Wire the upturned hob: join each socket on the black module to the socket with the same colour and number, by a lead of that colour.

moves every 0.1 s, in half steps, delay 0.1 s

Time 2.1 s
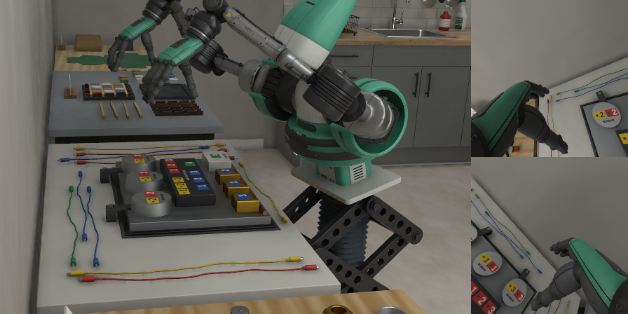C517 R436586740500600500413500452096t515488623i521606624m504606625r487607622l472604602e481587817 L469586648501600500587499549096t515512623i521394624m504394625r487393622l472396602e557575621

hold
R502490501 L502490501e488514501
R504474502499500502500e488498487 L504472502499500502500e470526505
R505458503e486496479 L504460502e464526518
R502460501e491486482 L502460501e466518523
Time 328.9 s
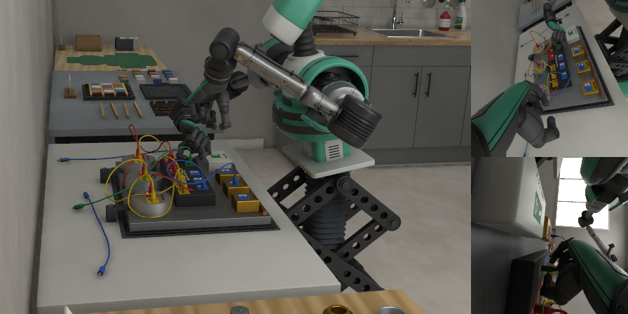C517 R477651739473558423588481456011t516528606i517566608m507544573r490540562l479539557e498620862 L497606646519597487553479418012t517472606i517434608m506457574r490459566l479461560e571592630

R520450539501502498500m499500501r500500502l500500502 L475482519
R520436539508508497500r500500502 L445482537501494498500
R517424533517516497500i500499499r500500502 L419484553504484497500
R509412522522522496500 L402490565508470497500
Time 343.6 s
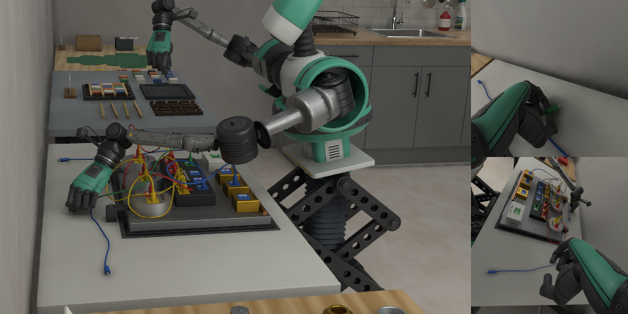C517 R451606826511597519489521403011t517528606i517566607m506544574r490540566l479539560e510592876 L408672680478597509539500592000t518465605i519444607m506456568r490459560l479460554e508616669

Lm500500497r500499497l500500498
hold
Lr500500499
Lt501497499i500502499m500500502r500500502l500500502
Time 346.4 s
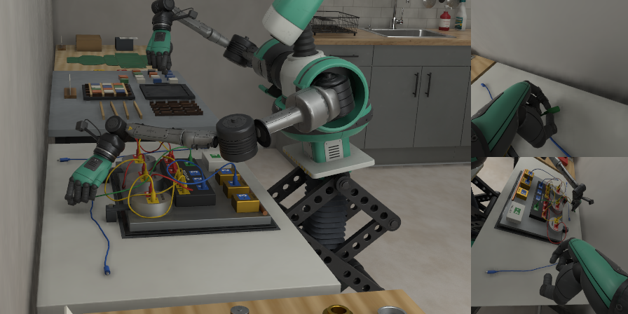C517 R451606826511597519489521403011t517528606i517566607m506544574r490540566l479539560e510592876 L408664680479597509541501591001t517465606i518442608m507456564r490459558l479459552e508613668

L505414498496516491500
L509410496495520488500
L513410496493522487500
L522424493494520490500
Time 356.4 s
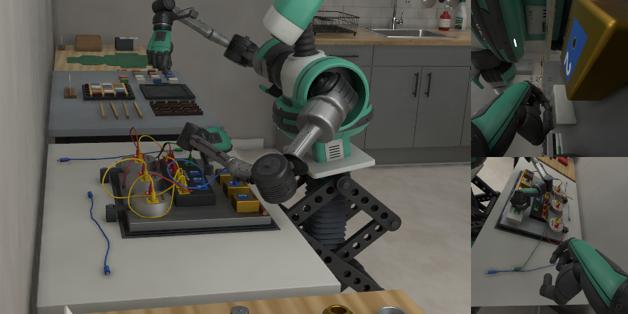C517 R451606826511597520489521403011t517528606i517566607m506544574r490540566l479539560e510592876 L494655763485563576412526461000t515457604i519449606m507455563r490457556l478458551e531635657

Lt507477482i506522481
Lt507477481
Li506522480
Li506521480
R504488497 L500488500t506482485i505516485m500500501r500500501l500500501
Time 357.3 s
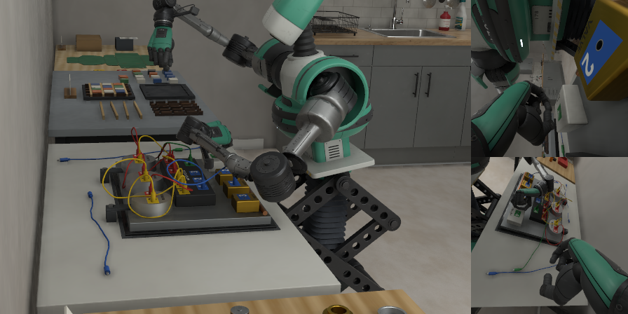C517 R454606824513597518493519402011t517528606i517566607m506544574r490540566l479539560e510592876 L494646762482564574413525457000t517462604i520443606m507456567r490459561l479460555e530630654

R513620491489468472500 L501390462471456494500t500509501i498493501m500500506r500500502l500500502e501416449
R505630494489464470500 L503396445467448490500t500502500i499499500e512404446
R504632496491464469500 L503406432467444485500t500499500i499501500
R503630495494464468500 L501418418470442480500r500500502l500500501
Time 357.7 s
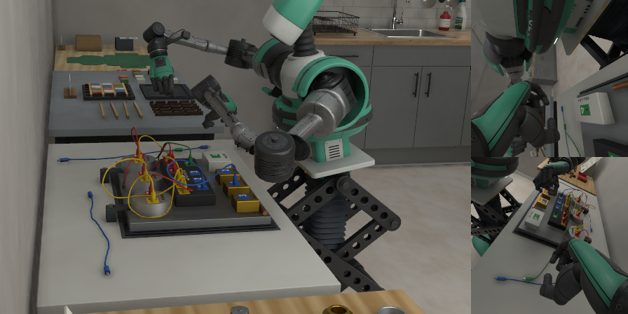C517 R457631822530594516520510403011t517528606i517566607m506544574r490540566l479539560e506598874 L493624751465579550433516427015t517474606i518432608m507456574r490459564l479460558e532611643

R502628496497464470500 L501428409472440477500i500501500
R502618496499470475500 L501440400473440473500t500499500r500501501
R501602498500478482500 L501452393475440469500l501501501
R500576500501486489500e476526472 L501460388479438467500t500499500i500501499e560452474
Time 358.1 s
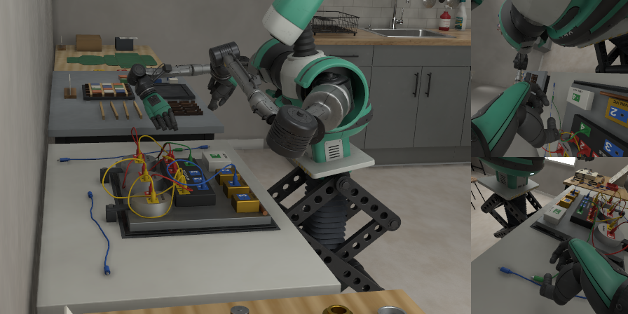C517 R458657822545586522543501410011t517528606i517566607m506544574r490540566l479539560e497609866 L493610730466593516473506404014t517473606i518433608m507456574r490459566l478460559e543597635

R500550500 L500468386481436466500t500499500
R498524499 L501474384487436464500
R501510498 L500480381490436461500i500501500
L499486378496436460500
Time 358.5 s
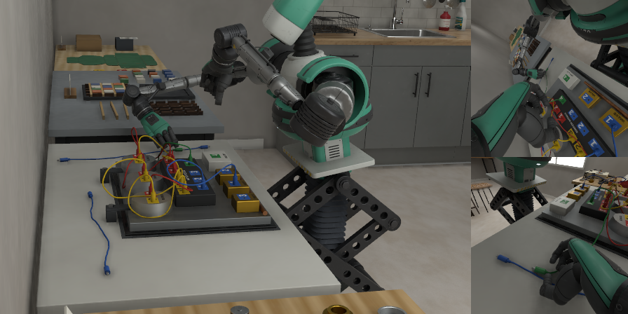C517 R459667822547585525547500412011t517528606i517566607m506544574r490540566l479539560e495611863 L494603705488599494520496402012t517472606i518434607m507456574r490460566l479461560e556591631

L499492378500434460500
L500496377504432462500
L500498377506432461500
L500504377512432463500
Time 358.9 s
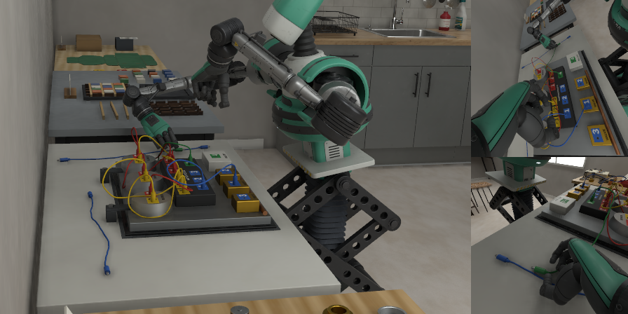C517 R459667822547585525547500412011t517528606i517566607m506544574r490540566l479539560e495611864 L496601679520598497561486422012t517472606i518434607m507456574r490460566l479461560e567591630

L500510377515432465500
L502514385514446473500
L501516400509466482500
L500520426505482491500
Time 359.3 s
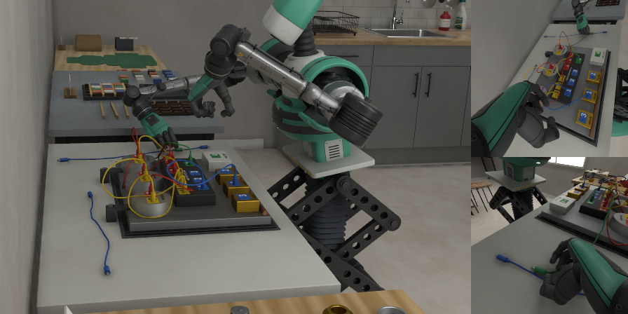C517 R459667822546585525547500412011t517528606i517566607m506544574r490540566l479539560e495611864 L497602655537591520585476453012t517472606i518434607m507456574r490460566l479461560e573591630

R499500502 L498522454
L500516478
hold
hold
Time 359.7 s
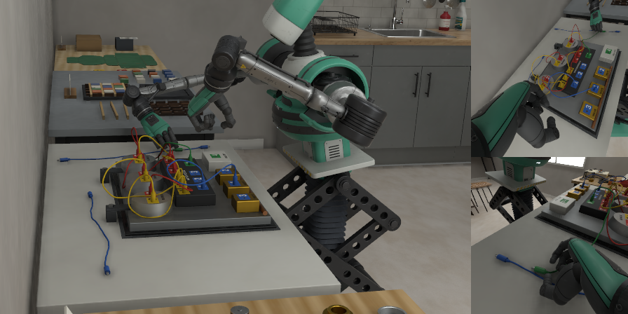C517 R458667822547585525547500412011t517528606i517566607m506544574r490540566l479539560e495611864 L497606646538590523587475457012t517472606i518434607m507456574r490460566l479461560e574591630

hold
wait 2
L500502500
hold
hold
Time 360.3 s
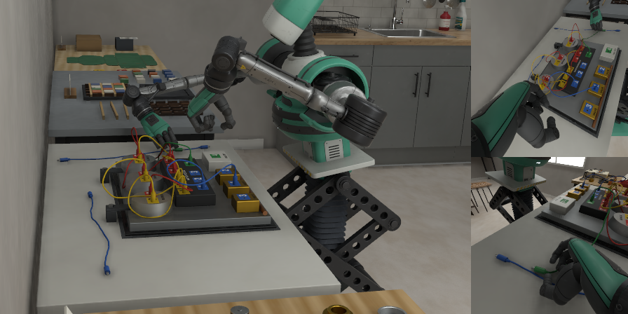C517 R458667822546585525547500412011t517528606i517566607m506544574r490540566l479539560e495611864 L497606646538590523586474457012t517472606i518434607m507456574r490460566l479461560e574591630

hold
R502500501t500503500i500497500
R504502502503498499500t500502499i500498499l500500499
R508504502506498501500t501500500i500499500l501500500
R508504502506498501500t501500500i500499500
R509504505506500501500t501503499i501496499m500500498r500500498l500500499
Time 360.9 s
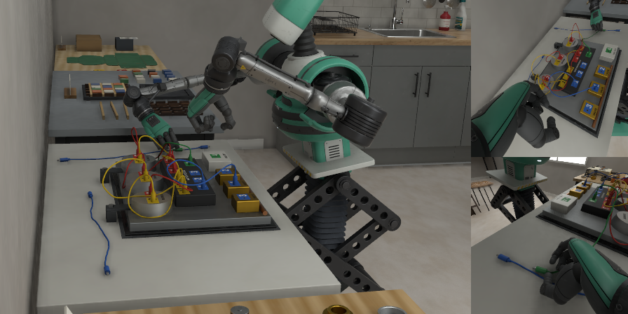C517 R460667823546584528548503412009t518529606i518564607m506543574r490540566l479539560e495611864 L497606646538590523586474457012t517472606i518434607m507456574r490460566l479461560e574591630

R509504505505500503500t500502500i500499500m501500500r500500501l500499500
R507504504505498503500t500503499i501497499r500500499l500500499 L499498502
R508504502506498501500t499499501i499501501r500500501l500500501
R508504502m500500501
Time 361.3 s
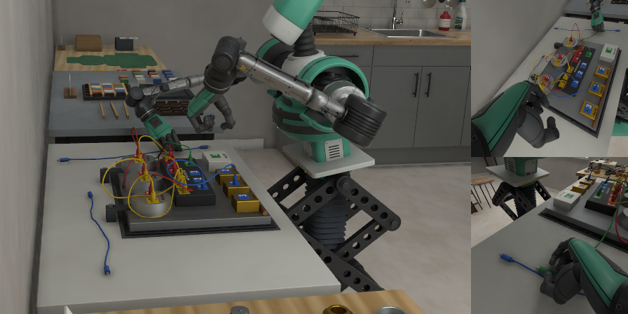C517 R461668823544584532549507413005t518532605i518562607m507543574r490540565l479539559e496610865 L497606647538590523586474457012t517472606i518434607m507456574r490460566l479461560e574591630

R505508503
R502510501
R500510500
R500510500
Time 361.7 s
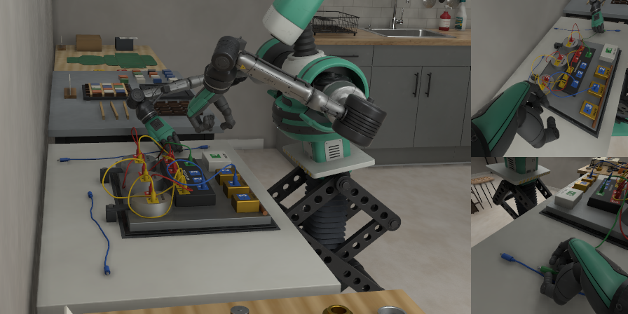C517 R462670824545583533549508413007t517531606i518563608m507543574r490540566l479539560e496611865 L497606647538590523586474457012t517472606i518434607m507456574r490460566l479461560e574591630

R500510500
R500510500
R500498500
hold
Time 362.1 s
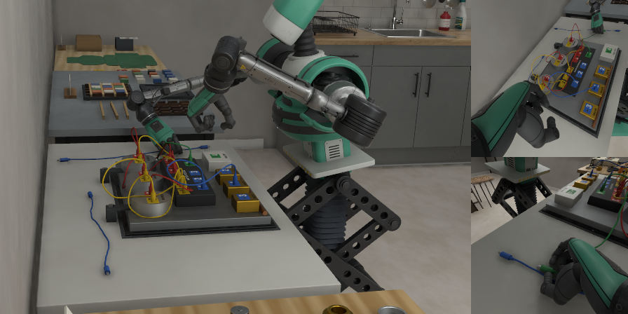C517 R462671824544584532549508413007t517531606i518563608m507543574r490540565l479539560e496611865 L497606647538590523586474457012t517472606i518434607m507456574r490460566l479461560e574591630

hold
hold
Rr500501501
hold
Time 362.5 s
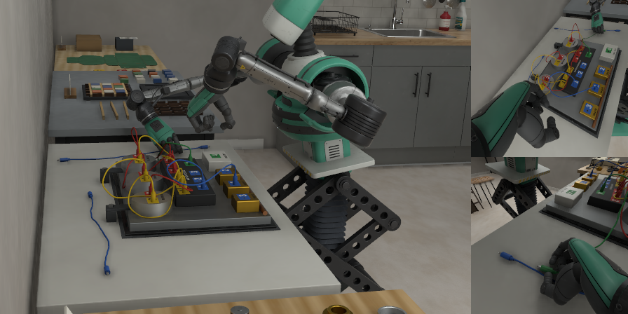C517 R462671824544584532549508413007t517531606i518563608m507543574r490540566l479539560e496611865 L497606647538590523586474457012t517472606i518434607m507456574r490460566l479461560e574591630

hold
R500502500
Rt500503500i500496500
R503502499t500505500i500495500
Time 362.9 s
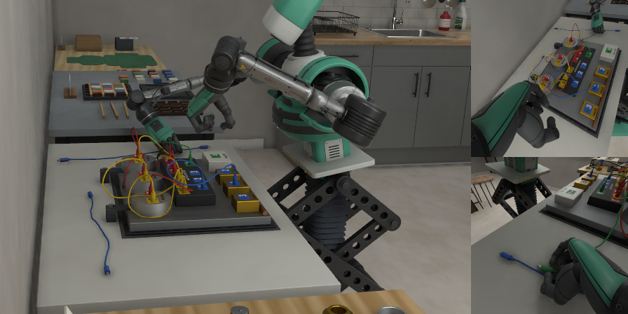C517 R462671824544584532549508413007t517531606i518563608m507543574r490540566l479539560e496611865 L497606647538590523586474457012t517472606i518434607m507456574r490460566l479461560e574591630

R503504499i500495500
Ri501495500
R500502500t500497500i501495500
Rt500497500i500499500
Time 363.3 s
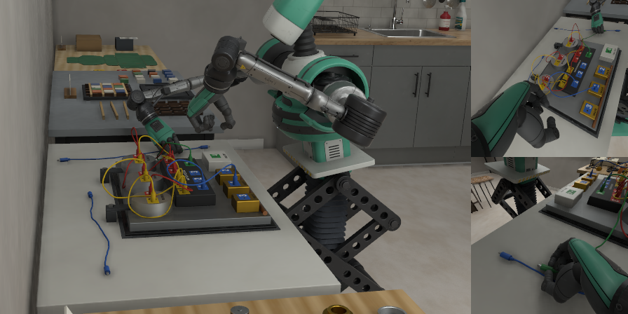C517 R462671824544584532548508413001t517534607i519557609m507543574r490540566l479539560e497611865 L497606647538590523586474457012t517472606i518434607m507456574r490460566l479461560e574591630

Rt501502498i501496497m500500499r500500499l500500499
Rt501508497i501494496m500500497r500500497l501500497
Rt501510496i502492495
R502502501503500499500m500500497r500500497
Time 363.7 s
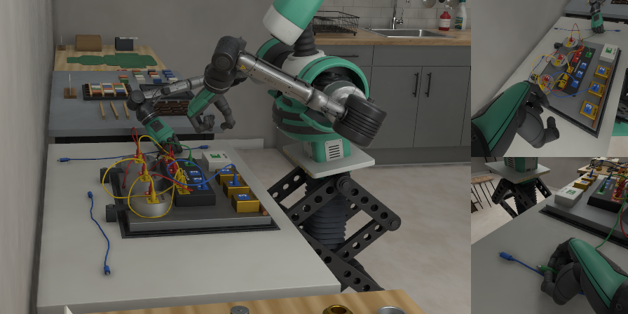C517 R462671823544584532549508413001t518534606i519556608m507543572r490540564l479539558e496611865 L497606646538590523586474457012t517472606i518434607m507456574r490460566l479461560e574591630

Ri501491496m500500497r500500497l501500497
Rm500500497
Rt500510495m500500497r500500497
Ri502491495m500500497r500500497l500500498
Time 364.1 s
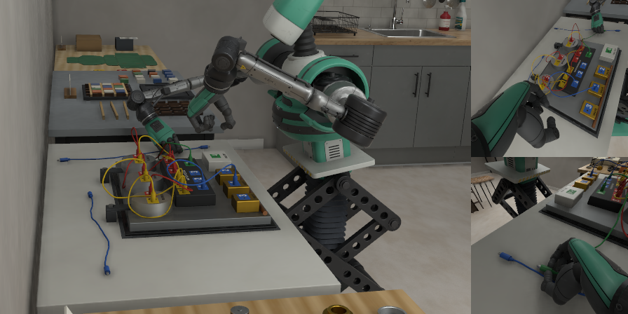C517 R462671823544584533549508413001t518534607i519555608m507543568r490541561l479539555e496611865 L497606646538590523586474457012t517472606i518434607m507456574r490460566l479461560e574591630

R499502502
Rm500500497r500501497l500500498
hold
hold
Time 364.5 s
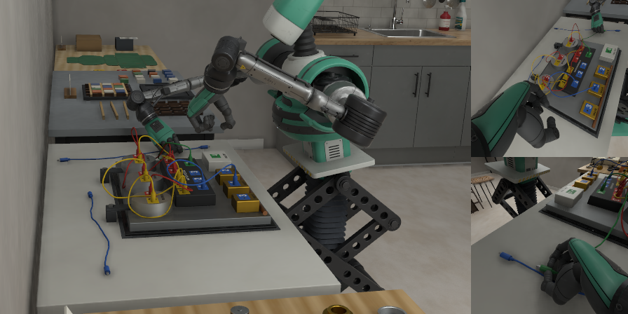C517 R462671824544583533549508413001t518534607i519555608m507544565r490541558l479539553e496611865 L497606647538590523586474457012t517472606i518434607m507456574r490460566l479461560e574591630

Rm500501498r500501498l500501499
hold
hold
Rm500501499r499501498l500501499
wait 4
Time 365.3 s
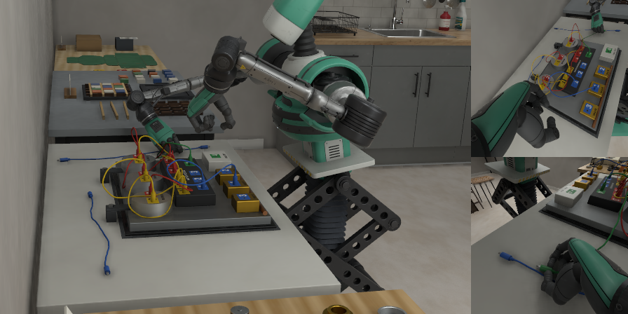C517 R462671824544583533549508413001t518534607i519555608m507545563r490543556l478541551e496611865 L497606647538590523586474457012t517472606i518434607m507456574r490460566l479461560e574591630

hold
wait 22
R502498501499500502500
R502494501498498504500
R504494496497494501500t501509496l500501500
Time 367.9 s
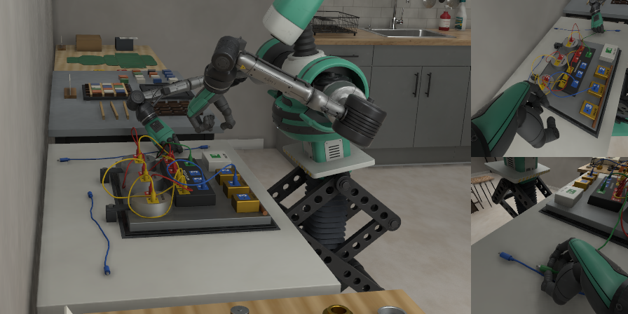C517 R462671824544584533549509413001t518534607i519555609m507545563r490543556l478541551e497611865 L497606647538590523586474457012t517472606i518434607m507456574r490460566l479461560e574591630

R508494488496490498500t500506497i500494497
R514498482496482498500t500505497i500495497
R516500477495476497500m500499501r500500501l501500501
R520500474496474496500
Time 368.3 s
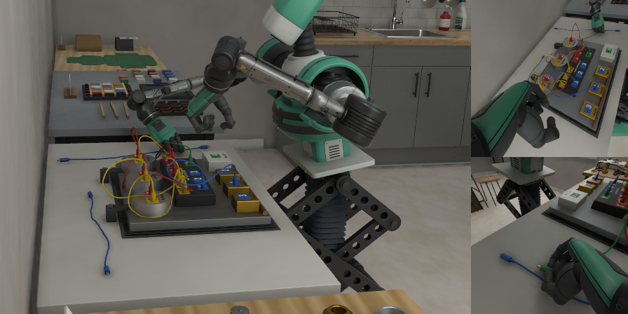C517 R464670821541585535557506418001t517534607i519555609m507545563r489543556l478542551e496612864 L497606647538590523586474457012t517472606i518434607m507456574r490460566l479461560e574591630

R521502472496472496500
R519504476496476496500
R514504482496482496500
R507504490
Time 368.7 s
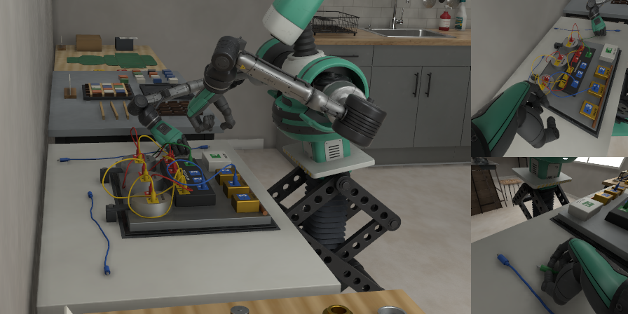C517 R468671816537585539571501430001t517534607i519555609m507544563r490543557l478542552e493614861 L497606647538590523586474457012t517472606i518434607m507456574r490460566l479461560e574591630

R502504496500496500500t500504498i501496498m500500501
Rt500501500i500499500m500500501
Rt500499500i500501500m500500499
Rt500498500i500502500m500500499
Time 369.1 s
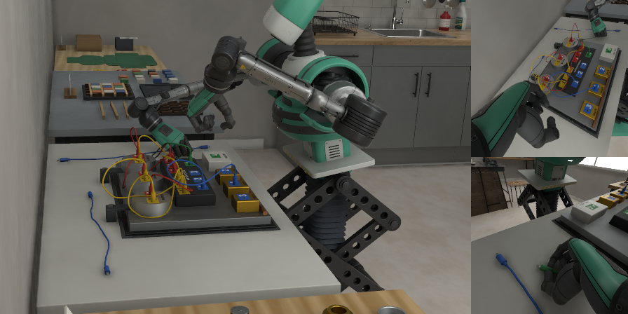C517 R468671815536585539573500432001t518534607i519555608m507544564r490543557l478542552e493614860 L497606647538590523586474457012t517472606i518434607m507456574r490460566l479461560e574591630

Rt499497500
Rt499497500i499503500
Rt499495501i499504500
Rt500497500i499504500m500500501
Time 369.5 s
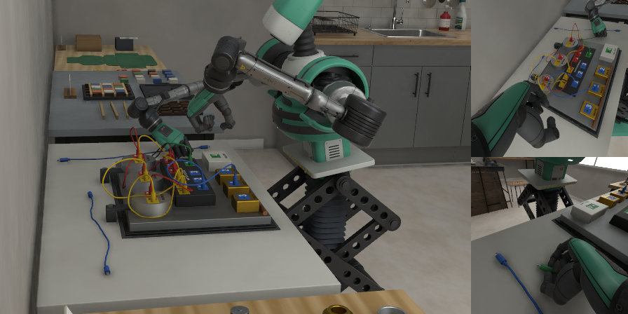C517 R468671815536585539573500432006t517531606i518558608m507544563r490543557l478542552e493614860 L497606647538590523586474457012t517472606i518434607m507456574r490460566l479461560e574591630

Rt501500500i499504500m500499503r500500502l500499501
Rt500502500
R502500501m500500504r500500503l500500502
R502504501i500501500m500500503l500500502
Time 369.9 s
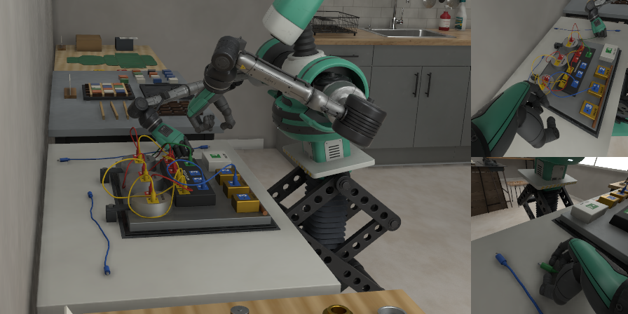C517 R468671815536585539573500432008t518530607i518563608m507543566r490543558l478541553e493614860 L497606647538590523586474457012t517472606i518434607m507456574r490460566l479461560e574591630

R500510500t500501500
Rr500499501l500499502
Rt499503500i500497500m499500506r500497506l501498506
Rt499505500i500495500
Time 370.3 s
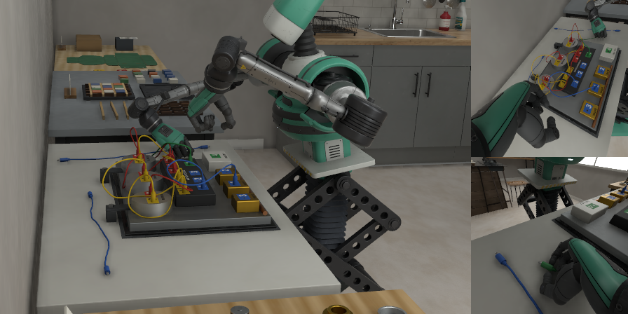C517 R468672815536585539573500432008t518530606i518563608m507543569r490542560l478540555e493615860 L498606647538590523586474457012t517472606i518434607m507456574r490460566l479461560e574591630

hold
R502508501t499504500i500496501
Ri500496501
Rt499498500i500500501
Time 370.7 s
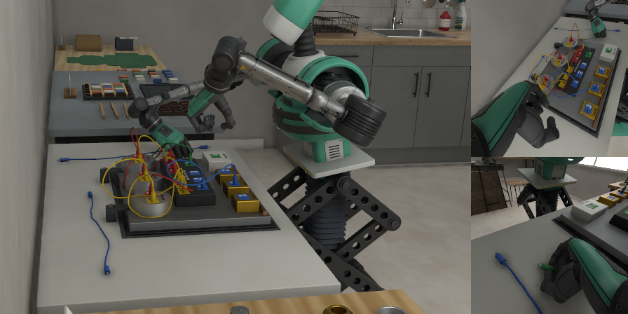C517 R468672815536585539573500432001t518534606i518559608m506543574r490540566l479539559e493615860 L497606646538590523586474457012t517472606i518434607m507456574r490460566l479461560e574591630

Rt500501498i501497498m500500499r500500499l500500499
Rt500506497i501493497m500500497r500500497l500500498
Rt500508496i501492496l501500497
Rm500500497r500500497
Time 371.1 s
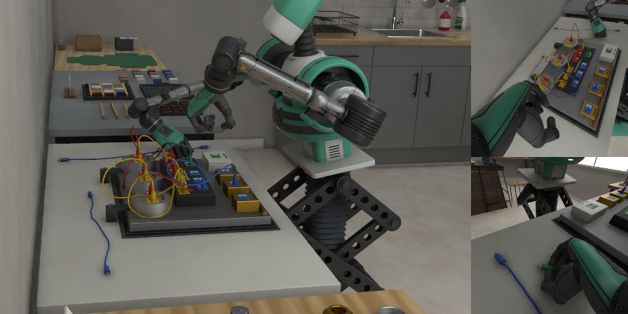C517 R468672815536585539573500432000t518535605i519557607m506543572r490540564l479539558e493615860 L497606646538590523586474457012t517472606i518434607m507456574r490460566l479461560e574591630

Rt500508497i501493497m500500497r500500497l501501497
Rm500500497
Rm500500497r500500497l500500498
Ri501492497m500500497r500501497l500500498
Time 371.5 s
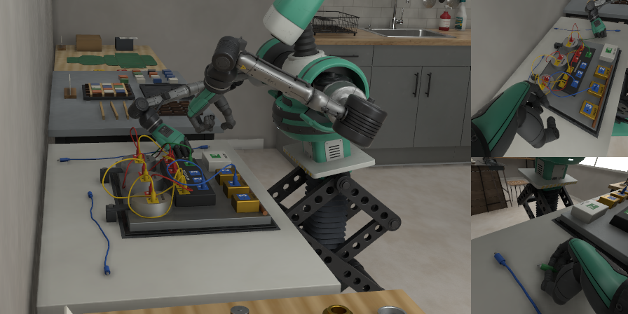C517 R468672815536585539574500432000t518535606i519556607m506543568r490540561l479540555e493615860 L497606646538590523586474457012t517472606i518434607m507456574r490460566l479461560e574591630

R500504504
R501492503m500500497r500501497l500501498
R502472501499500502500
R504440493488494510500m500501498r500501498l500501498
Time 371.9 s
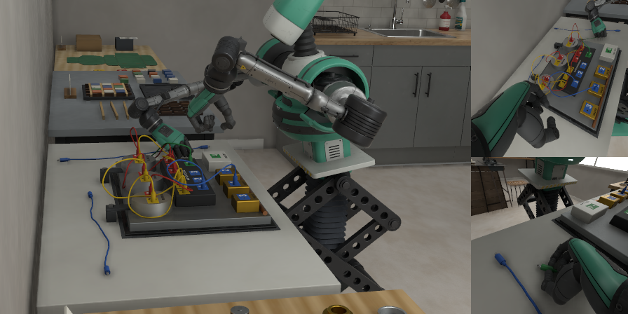C517 R468671815536585539574500432000t518535606i519556608m506543565r490541558l479540553e493614861 L497606647538590523586474457012t517472606i518434607m507456574r490460566l479461560e574591630

R510416485477486520500t500505498i501495498m500501498
R519406471463480528500i501496498r500501499l500501499
R525408459451474534500i501495498m500501499r500501499
R533420445444472535500t500506497i501494496
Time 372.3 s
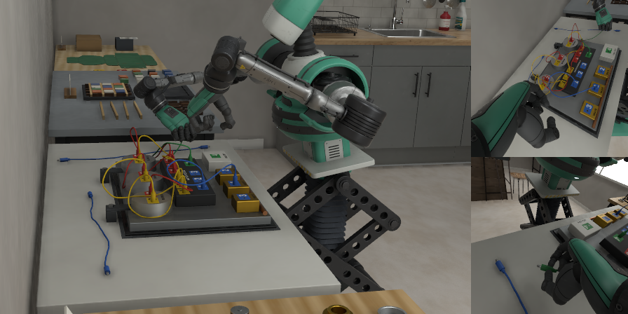C517 R470654810517596523581500441001t518535606i519556608m506544563r490542557l478541551e500606869 L497606647538590523586474457012t517472606i518434607m507456574r490460566l479461560e574591630

R539432432441472533500t501507497i501493496r500501499
R542448422438472529500t501508496i502492495
R544462417435472526500t501509496
R546476414435472523500
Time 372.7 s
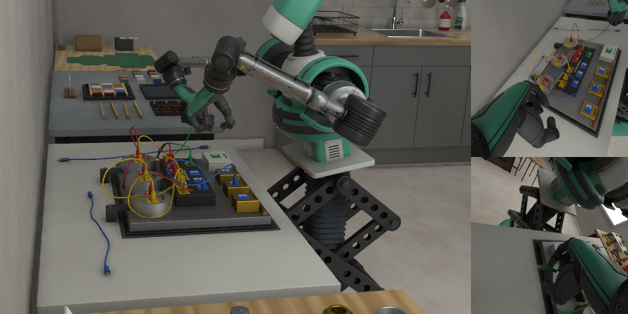C517 R477641793493598481592498460001t518535606i519556608m506545562r490543556l478542551e507600874 L497606647538590523586474457012t517472606i518434607m507456574r490460566l479461560e574591630

R547486412434474520500
R545496411434474516500e515494510
R543502412436476512500
R536510420451482509500
